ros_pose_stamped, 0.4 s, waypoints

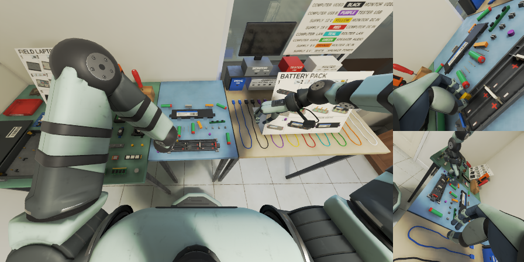R 444 -272 166, 0 1 -100, 35 94 2, 12, tips 13 27 105, 20 51 106, 5 52 105, -8 33 56. L 429 105 28, 3 0 -100, -100 -7 -3, 4, tips 12 -31 104, 20 -48 105, 5 -48 105, -9 -36 47. Base. Head 0 58. Camera 123 -2 609, 53 0 -85, 0 -100 0
right_pose: {position: {x: 0.4441, y: -0.2724, z: 0.1663}, orientation: {x: 0.178, y: 0.984, z: 0.007, w: 0.001}}
right_gripper: {position: 0.0117}
right_thumb: {thumb_x: 0.0126, thumb_y: 0.0271, thumb_z: 0.1046}
right_index: {index_x: 0.0200, index_y: 0.0513, index_z: 0.1055}
right_middle: {middle_x: 0.0052, middle_y: 0.0516, middle_z: 0.1053}
right_ring: {ring_x: -0.0082, ring_y: 0.0335, ring_z: 0.0555}
left_pose: {position: {x: 0.4291, y: 0.1050, z: 0.0278}, orientation: {x: -0.732, y: 0.681, z: -0.010, w: 0.008}}
left_gripper: {position: 0.0044}
left_thumb: {thumb_x: 0.0120, thumb_y: -0.0307, thumb_z: 0.1040}
left_index: {index_x: 0.0198, index_y: -0.0476, index_z: 0.1047}
left_middle: {middle_x: 0.0050, middle_y: -0.0479, middle_z: 0.1049}
left_ring: {ring_x: -0.0087, ring_y: -0.0362, ring_z: 0.0468}
base: {forward: 0.0000, left: 0.0000, turn_left: 0.000}
head: {pan: -0.001, tilt: 1.014}

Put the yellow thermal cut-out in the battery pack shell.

right_pose: {position: {x: 0.4442, y: -0.2723, z: 0.1664}, orientation: {x: 0.178, y: 0.984, z: 0.008, w: 0.001}}
right_thumb: {thumb_x: 0.0125, thumb_y: 0.0272, thumb_z: 0.1046}
right_index: {index_x: 0.0201, index_y: 0.0522, index_z: 0.1055}
right_middle: {middle_x: 0.0051, middle_y: 0.0516, middle_z: 0.1053}
right_ring: {ring_x: -0.0081, ring_y: 0.0335, ring_z: 0.0556}
left_pose: {position: {x: 0.4291, y: 0.1050, z: 0.0273}, orientation: {x: -0.732, y: 0.681, z: -0.010, w: 0.008}}
left_gripper: {position: 0.0123}
left_thumb: {thumb_x: 0.0120, thumb_y: -0.0275, thumb_z: 0.1041}
left_index: {index_x: 0.0196, index_y: -0.0518, index_z: 0.1050}
left_middle: {middle_x: 0.0050, middle_y: -0.0509, middle_z: 0.1050}
left_ring: {ring_x: -0.0087, ring_y: -0.0347, ring_z: 0.0478}
